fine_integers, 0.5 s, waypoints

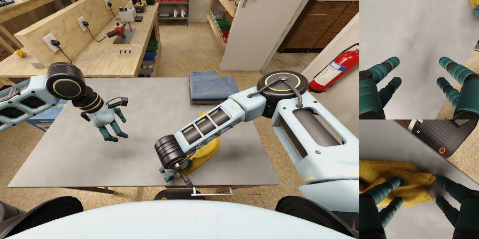R 244 12 137, 4 -6 -100, -57 82 -7, 54, tips 18 -36 131, 19 35 131, -19 35 131, -19 -35 131. L 357 229 266, 0 -14 -99, -94 -34 5, 58, tips 19 37 131, 19 -37 131, -19 -37 131, -19 38 131. Base. Head 0 55. Camera 125 2 661, 57 0 -82, 0 -100 0
24429,1226,13698,-9422,29730,-1057,5437,1821,-3561,13105,1857,3496,13092,-1857,3539,13099,-1857,-3528,13114,35663,22928,26590,24790,-17312,1240,5839,1896,3748,13139,1857,-3711,13091,-1857,-3728,13143,-1857,3758,13112,0,0,0,-14,9585

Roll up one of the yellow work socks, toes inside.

24608,1014,13468,-9422,29731,-1056,4340,1821,-3066,13105,1857,2996,13092,-1857,3036,13098,-1857,-3031,13114,35655,22940,26591,24791,-17310,1235,5829,1896,3801,13088,1857,-3775,13091,-1857,-3787,13083,-1857,3797,13095,-5,-16,-2,-9,9584
